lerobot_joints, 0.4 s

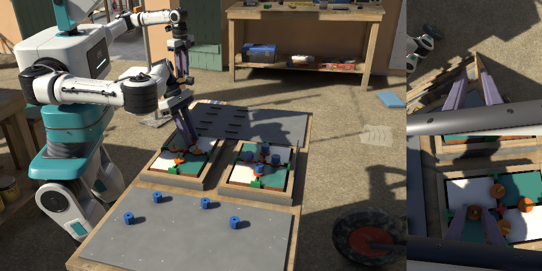R joints 90 19 -96 111 -112 97 122, 445 -77 55, 33 -20 -92, -51 -86 0, 31. L joints 104 82 -94 113 95 -98 -6, 377 411 126, 0 0 -100, 60 80 0, 29. Torso joints 364. Camera 556 -1146 659, -6 87 -48, 100 4 -4
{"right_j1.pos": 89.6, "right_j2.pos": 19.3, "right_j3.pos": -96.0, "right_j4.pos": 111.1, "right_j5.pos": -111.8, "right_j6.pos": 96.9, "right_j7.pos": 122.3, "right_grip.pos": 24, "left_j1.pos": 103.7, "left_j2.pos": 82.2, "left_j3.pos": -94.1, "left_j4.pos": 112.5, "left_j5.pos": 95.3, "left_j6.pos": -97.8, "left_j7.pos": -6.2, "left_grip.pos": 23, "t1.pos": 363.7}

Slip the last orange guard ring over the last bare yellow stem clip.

{"right_j1.pos": 89.6, "right_j2.pos": 19.3, "right_j3.pos": -96.0, "right_j4.pos": 110.9, "right_j5.pos": -111.8, "right_j6.pos": 97.0, "right_j7.pos": 122.6, "right_grip.pos": 34, "left_j1.pos": 103.7, "left_j2.pos": 82.2, "left_j3.pos": -94.1, "left_j4.pos": 112.5, "left_j5.pos": 95.3, "left_j6.pos": -97.8, "left_j7.pos": -6.2, "left_grip.pos": 23, "t1.pos": 363.7}
